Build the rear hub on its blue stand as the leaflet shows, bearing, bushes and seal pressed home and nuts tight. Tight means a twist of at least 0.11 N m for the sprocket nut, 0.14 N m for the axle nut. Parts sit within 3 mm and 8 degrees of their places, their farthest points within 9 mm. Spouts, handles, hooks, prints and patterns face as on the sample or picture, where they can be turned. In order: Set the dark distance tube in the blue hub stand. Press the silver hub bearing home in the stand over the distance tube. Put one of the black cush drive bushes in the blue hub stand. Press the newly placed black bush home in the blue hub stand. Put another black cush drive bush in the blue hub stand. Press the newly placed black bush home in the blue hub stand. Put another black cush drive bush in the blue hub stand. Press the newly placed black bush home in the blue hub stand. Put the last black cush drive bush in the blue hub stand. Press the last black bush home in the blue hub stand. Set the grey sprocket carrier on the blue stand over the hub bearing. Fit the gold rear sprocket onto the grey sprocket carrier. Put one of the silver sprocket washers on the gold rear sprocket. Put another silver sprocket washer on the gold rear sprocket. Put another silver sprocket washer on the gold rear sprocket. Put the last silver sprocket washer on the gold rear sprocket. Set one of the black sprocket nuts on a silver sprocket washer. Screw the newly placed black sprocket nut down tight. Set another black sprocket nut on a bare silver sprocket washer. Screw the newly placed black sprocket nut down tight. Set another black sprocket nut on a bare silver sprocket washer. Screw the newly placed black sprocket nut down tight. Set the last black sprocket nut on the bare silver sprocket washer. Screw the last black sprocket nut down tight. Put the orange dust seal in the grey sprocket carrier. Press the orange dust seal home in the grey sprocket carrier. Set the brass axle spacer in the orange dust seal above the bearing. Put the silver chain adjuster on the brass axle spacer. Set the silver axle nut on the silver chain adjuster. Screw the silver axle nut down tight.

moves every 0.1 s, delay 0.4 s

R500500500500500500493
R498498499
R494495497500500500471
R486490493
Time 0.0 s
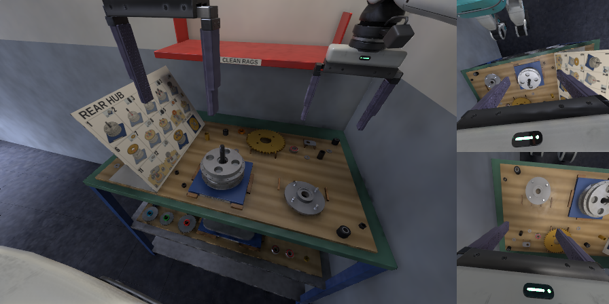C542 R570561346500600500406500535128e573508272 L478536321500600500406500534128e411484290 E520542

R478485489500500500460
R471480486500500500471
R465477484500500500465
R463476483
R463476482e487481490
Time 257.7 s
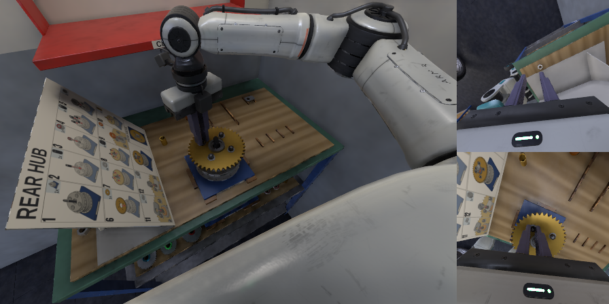C552 R482591331500600500574500568013e557527327 L394572267510599501485500599036e371525196 E476552

R500500500500554500500e500495499
R500500500500554500500
R500500500500554500500
R500500500500554500500
R500500500500554500500e499496500
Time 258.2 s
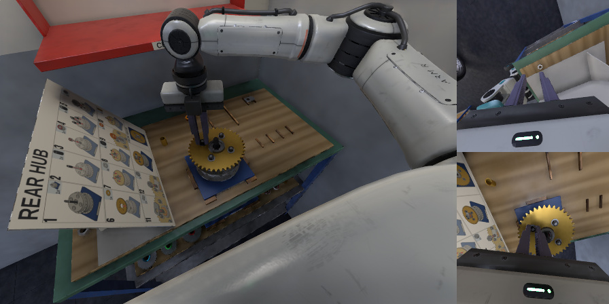C552 R482592331500600500599500486013e557526327 L394572267510599501485500599036e370525196 E476552

R500500500500554500500
R500500500500554500500e501494499
R500500500500554500500
R500500500500555500500
R500500500500555500500e499497500
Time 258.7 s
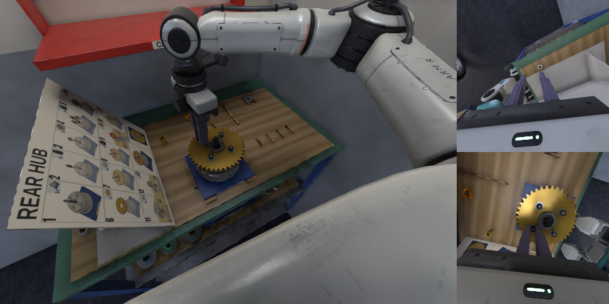C552 R482592331500600500538500408013e557525327 L394572267510599501485500599036e370525196 E476552

R500500500500554500500
R500501500500554500500e500494499
R500501500500554500500
R500501500500554500500
R500501500500554500500e500495499
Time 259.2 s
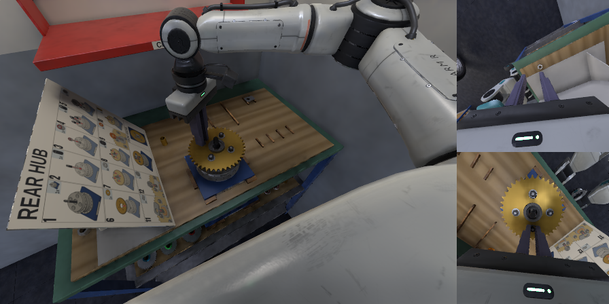C552 R482592331500600500448500415013e557523326 L394572267510599501485500599036e370525196 E476552

R500501500500554500500
R500501500500554500500
R500501500500554500500e500495499
R500501500500554500500
R500501500500554500500
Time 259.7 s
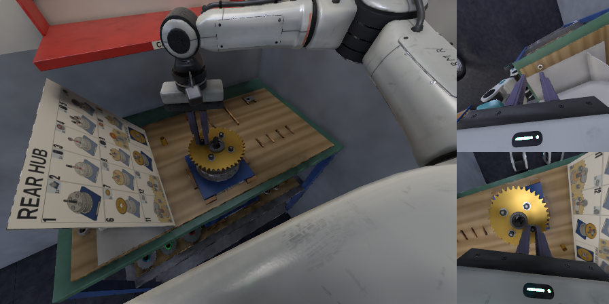C552 R482592331500600500401500512013e557520326 L394572267510599501485500599036e370525196 E476552

R500501500500549500500e499492498
R500500500500541500513
R500500500500525500500
hold
hold
